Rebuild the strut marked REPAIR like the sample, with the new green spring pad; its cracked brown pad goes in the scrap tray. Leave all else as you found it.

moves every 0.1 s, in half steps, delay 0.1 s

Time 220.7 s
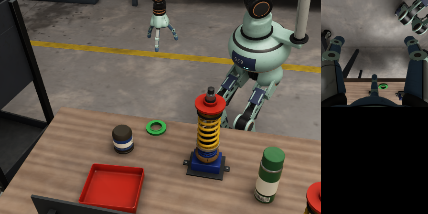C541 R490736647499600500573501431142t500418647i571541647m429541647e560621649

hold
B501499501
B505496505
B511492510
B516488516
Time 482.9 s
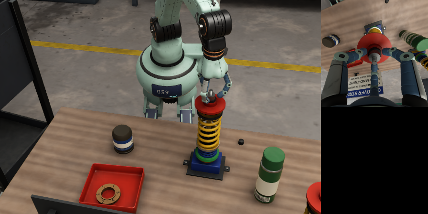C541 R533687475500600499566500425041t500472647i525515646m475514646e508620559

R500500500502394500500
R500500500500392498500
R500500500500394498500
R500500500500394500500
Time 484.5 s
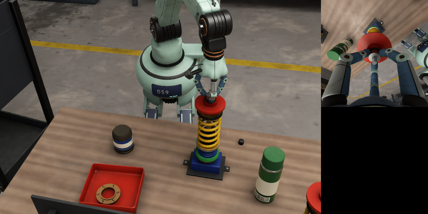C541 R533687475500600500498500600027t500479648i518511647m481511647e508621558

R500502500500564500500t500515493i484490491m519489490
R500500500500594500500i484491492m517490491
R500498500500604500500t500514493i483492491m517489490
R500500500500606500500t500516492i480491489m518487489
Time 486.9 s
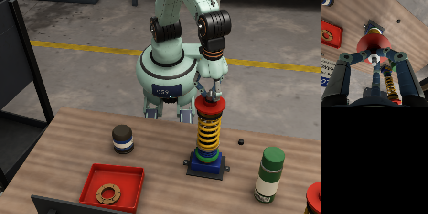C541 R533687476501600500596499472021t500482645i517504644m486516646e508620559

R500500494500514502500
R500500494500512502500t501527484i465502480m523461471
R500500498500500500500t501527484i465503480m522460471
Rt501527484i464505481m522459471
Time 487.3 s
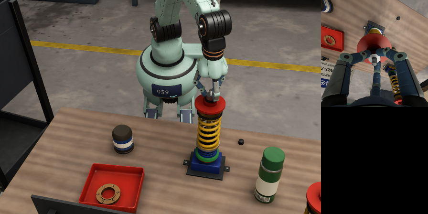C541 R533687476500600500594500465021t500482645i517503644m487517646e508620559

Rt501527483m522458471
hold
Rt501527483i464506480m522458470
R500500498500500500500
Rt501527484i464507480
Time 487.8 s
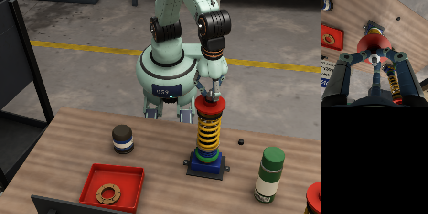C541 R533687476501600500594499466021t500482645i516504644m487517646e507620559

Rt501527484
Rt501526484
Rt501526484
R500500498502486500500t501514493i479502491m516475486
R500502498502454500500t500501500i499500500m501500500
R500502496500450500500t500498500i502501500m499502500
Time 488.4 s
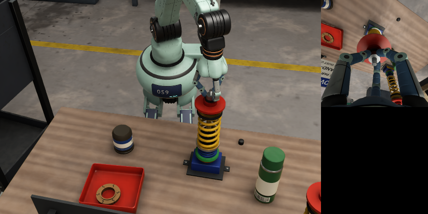C541 R533687476501600500596499472021t500482645i516505645m486516646e507620559

R500502496500472500500t500496500i504501500m498503500
Rt500493500i507504500m494502500
Rt500492500i507507501m492499500
Ri505507501m494497500
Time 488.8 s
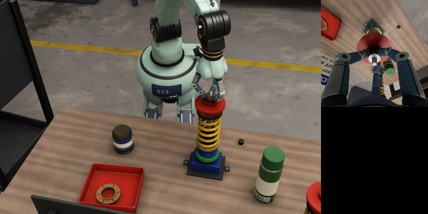C541 R533688476501600500600499495030t500477646i520507645m483518646e507620559

Rt500498500i502505501m496497500
Rt500500501i500502501m498498500
hold
hold
Rm500499500
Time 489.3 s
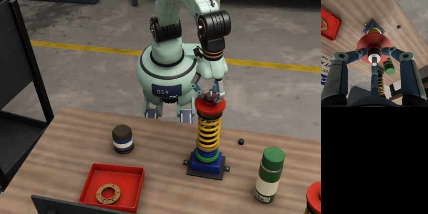C541 R533688476501600500600499495040t500472647i524514647m476515646e507620559

hold
R500490500
R500476500
R502464500
R502454502
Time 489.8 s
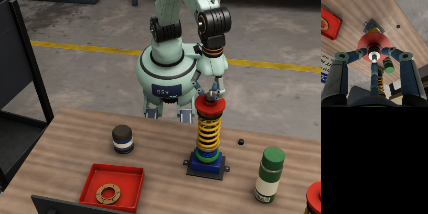C541 R533684476501600500600499495040t500472647i524514647m476514646e507620559

R509454507
R523466516
R540488529
R557512542500498502500
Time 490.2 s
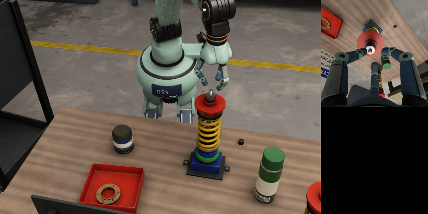C541 R538676479501600500600499495040t500472647i524514647m476514646e509619561

R565536548
R565556548500496500500
R559572544
R553582541500496498500
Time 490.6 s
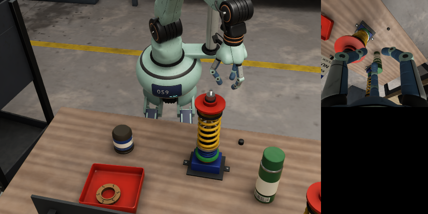C541 R551685489500600500600500497040t500472647i524514647m476514646e511617565

R547586537500494500500
R542590533502494500500
R540594529502494498500
R536596526500494498500
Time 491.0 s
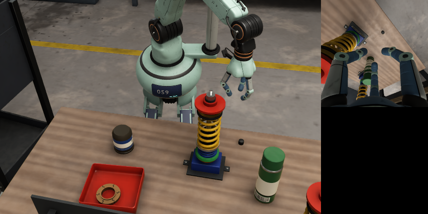C541 R561705496500600500600500501040t500472647i524514647m476514646e514617566

R532598524500494500500
R525600520500494500500
R523602518
R521600517500496500500
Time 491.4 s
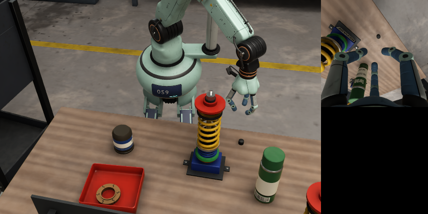C541 R569730502500600500600500506040t500472647i524514647m476514646e522623560

R517602513500496500500
R513604509498496498500
R509596507
R504586506
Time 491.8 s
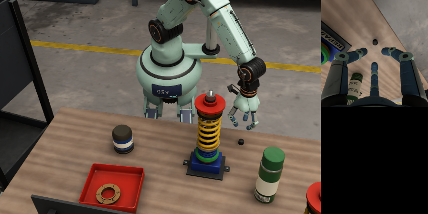C541 R572750504500600500600500508040t500472647i524514647m476514646e527629554

R502568502500500500500
R500548500
R500528500
hold
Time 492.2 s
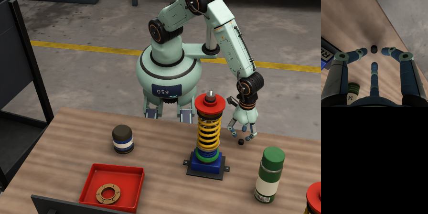C541 R572764504500600500600500508040t500472647i524514647m476514646e532637548

hold
hold
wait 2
R500510498
R500520496
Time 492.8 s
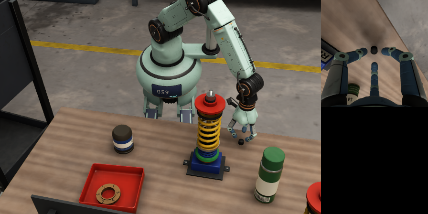C541 R572764504500600500600500508040t500472647i524514647m476514646e532637548

R500528496
R500530496t500505500i496498500m504498500
R500528498t500508497i490495496m509495497
R500522500t500504500i496498500m503498500
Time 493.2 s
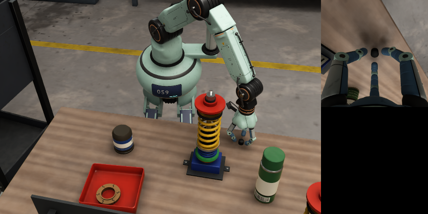C541 R572770504500600500600500509038t500473647i524513647m476514646e534641545

R500512500t500510496i487493495m512493495
Rt500498501i502501501m498501501
R500500500i503502501
Rt500501500i498499500m501499500
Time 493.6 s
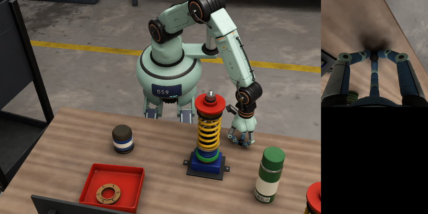C541 R572773504500600500600500508022t500480645i516509645m484510645e535643544

Rt500516493i481489490m518489490
Rt500526486i469482478m531482478
Rt500499501i500500501m500500501
Rt500510496i487493493m513493494
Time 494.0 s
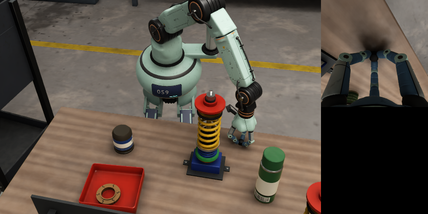C541 R572773504500600500600500508015t500483644i513507644m486508643e535643544

Rt500521488i475486481m525486482
Rt500527483i469482474m531482474
Rm530483475
Rt500525484
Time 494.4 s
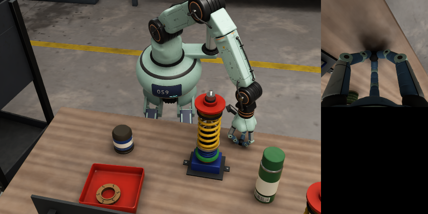C541 R572773504500600500600500508015t500483644i512507644m487508644e535643544

Ri471483476
hold
R500498500
R500484500
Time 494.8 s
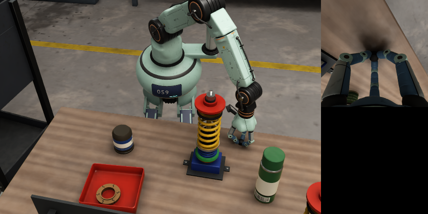C541 R572773504500600500600500508014t500484644i512507644m487508644e535643544

R500468500
R498448500
R498428498
R494412496500504500500
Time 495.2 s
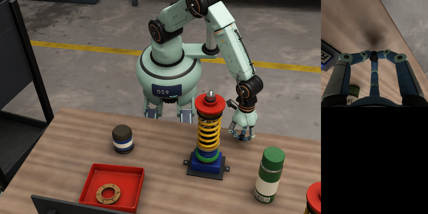C541 R572761503500600500600500509014t500484644i512507644m487508644e531636548

R491402493500506500500
R487400491502508500500
R483398487502510500500
R481400485500510502500
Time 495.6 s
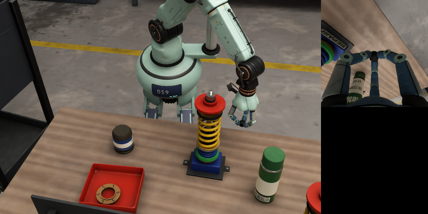C541 R569739501501600500600499502014t500484644i512507644m487508644e524626556

R479400483500512502500
R477402482500514500500
R472404478500514500500
R468406476502514500500
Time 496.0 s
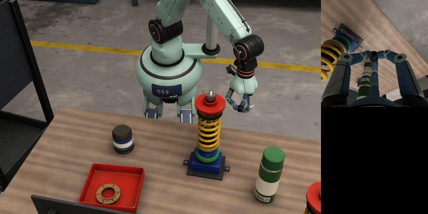C541 R564717497500600499600500492014t500484644i512507644m487508644e517620563

R466408474502514500500
R462410472500514502500
R460412469500512502500
R456414465500512500500
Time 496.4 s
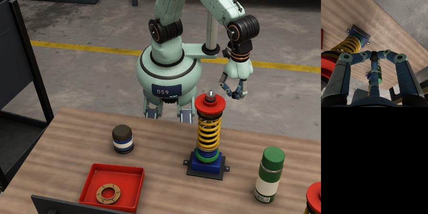C541 R555697491500600500598500482014t500484644i512507644m487508644e513617565

R451420461500510500500t500524485i471482476m529482476
R445426458500508502500
R441434456500508502500
R441454456500506500500
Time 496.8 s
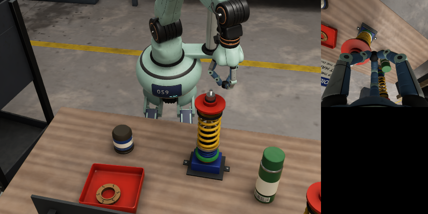C541 R545681483500600500597500476014t500484644i512507644m487508644e510618564

R447472459
R460490471
R475506482
R489506491
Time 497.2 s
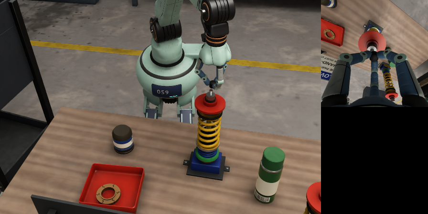C541 R534676476500600500597500474014t500484644i512507644m487508644e508620559

hold
hold
R500510500t500529480i467479468m534480468
R500518500t500537470i460475453m541476453
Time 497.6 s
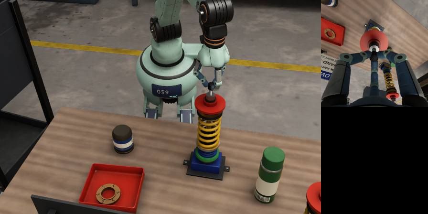C541 R534678475500600500597500474014t500484644i512507644m487507644e508621558

R500520500t500537469i459475451m541476451
R500518500i459475450m541475451
R500516500t500537469
R500514500
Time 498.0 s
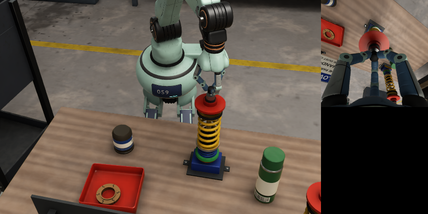C541 R534681475500600500597500474014t500484643i513507643m488508643e508621558

R500516500m540475452
R500520500
R500526500
R500528500
